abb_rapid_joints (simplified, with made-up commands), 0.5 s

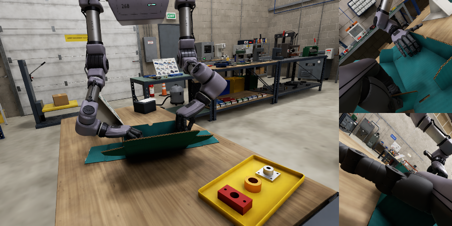R joints 4 2 56 67 -82 -122, 294 -85 -1, 0 46 -89, -11 88 45, 59, tips 123 11 37, 24 86 125, 5 84 124, -14 85 122, -36 86 110. L joints 1 -1 85 41 -82 -89, 386 134 76, 3 -10 -99, -10 99 -10, 0, tips 14 -38 124, 21 -49 125, 5 -51 124, -11 -52 121, -28 -49 109. Torso joints 672. Base. Camera 1075 19 378, -95 8 -30, 11 99 -7
T_ROB_R: MoveAbsJ [3.9,1.6,56.4,66.5,-81.8,-122.2], v10, fine, tool0;
T_ROB_R: g_MoveTo 58.6;
T_ROB_R: Set_thumb [123.3,11.4,37.4];
T_ROB_R: Set_index [24.0,86.0,125.5];
T_ROB_R: Set_middle [5.0,83.9,124.3];
T_ROB_R: Set_ring [-14.2,85.5,121.5];
T_ROB_R: Set_little [-36.2,86.1,109.8];
T_ROB_L: MoveAbsJ [1.1,-1.4,85.2,41.5,-82.1,-88.7], v10, fine, tool0;
T_ROB_L: g_MoveTo 0.0;
T_ROB_L: Set_thumb [14.3,-38.0,123.7];
T_ROB_L: Set_index [20.6,-49.2,125.3];
T_ROB_L: Set_middle [5.0,-51.3,124.0];
T_ROB_L: Set_ring [-11.2,-52.5,121.5];
T_ROB_L: Set_little [-28.4,-48.6,109.0];
Set_torso [672.3];
Set_base [0.0,0.0,0.0];

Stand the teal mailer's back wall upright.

T_ROB_R: MoveAbsJ [3.8,1.6,54.6,67.3,-80.8,-124.5], v20, fine, tool0;
T_ROB_R: g_MoveTo 56.7;
T_ROB_R: Set_thumb [123.9,12.1,38.0];
T_ROB_R: Set_index [23.9,85.8,125.5];
T_ROB_R: Set_middle [5.0,81.1,124.8];
T_ROB_R: Set_ring [-14.4,86.3,121.3];
T_ROB_R: Set_little [-36.0,86.1,109.8];
T_ROB_L: MoveAbsJ [-13.9,-2.8,96.9,43.3,-64.5,-106.9], v150, fine, tool0;
T_ROB_L: g_MoveTo 0.5;
T_ROB_L: Set_thumb [20.3,-69.0,107.7];
T_ROB_L: Set_index [18.6,-27.9,114.5];
T_ROB_L: Set_middle [5.0,-43.9,120.1];
T_ROB_L: Set_ring [-11.3,-46.6,118.7];
T_ROB_L: Set_little [-28.2,-48.5,109.0];
Set_torso [671.1];
